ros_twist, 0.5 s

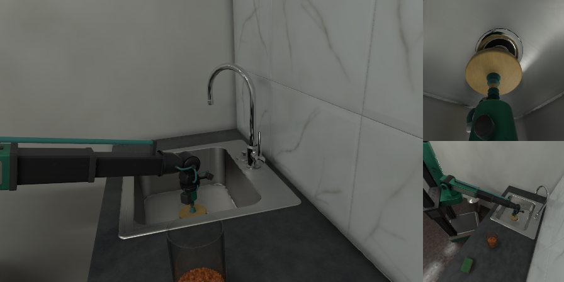R 753 -370 34, 0 0 -100, -1 -100 0, 0. Camera 20 -948 661, 78 51 -36, 53 -85 -6

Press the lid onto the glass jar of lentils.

twist: {linear: {x: -0.015, y: -0.013, z: 0.219}, angular: {x: 0.00, y: 0.00, z: -0.09}}
gripper: {position: 0.000}
